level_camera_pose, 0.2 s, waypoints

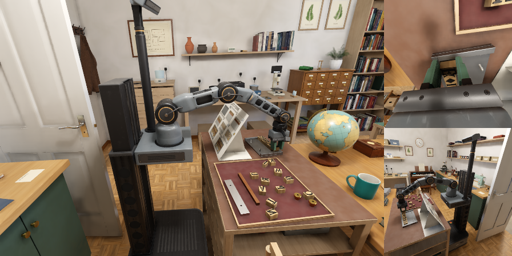R 473 520 946, 1 100 -1, -99 0 -16, 33. Base. Camera 574, -1 38 93, 100 3 0
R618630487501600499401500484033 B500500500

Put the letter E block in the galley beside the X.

R619633488501600499401501484027
